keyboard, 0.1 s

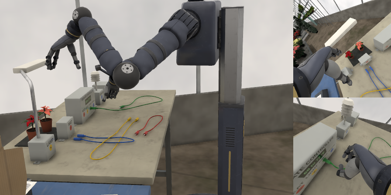R -254 501 1766, -42 90 -12, -4 11 99, 13, tips 17 27 107, 17 67 108, 6 44 74, -10 39 64, -21 39 59. L -342 234 1379, 0 100 0, 96 0 -29, 96, tips 15 12 123, 21 -106 124, 4 -106 125, -13 -107 122, -28 -104 102. Base. Camera 571, -1 27 96, 100 4 0

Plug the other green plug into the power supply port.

R> d11 w13 i1 q6 l1 x1 little 0 0 1
